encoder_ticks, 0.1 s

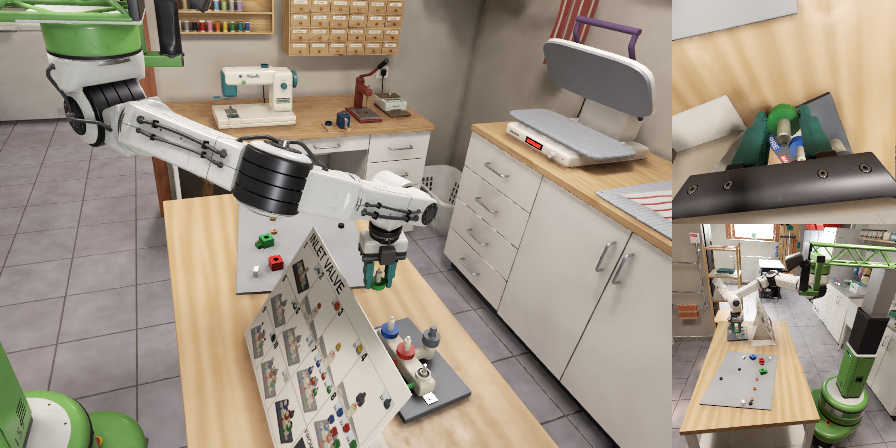R joints 55 90 -114 82 -86 66 -57, 831 -132 118, 0 0 -100, 99 -13 0, 37. Torso joints 564. Base. Camera 466 -865 769, 28 80 -53, 95 -29 7
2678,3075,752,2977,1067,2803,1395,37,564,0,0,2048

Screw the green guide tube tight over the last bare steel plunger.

2717,3070,759,2921,1084,2813,1161,0,564,0,0,2048
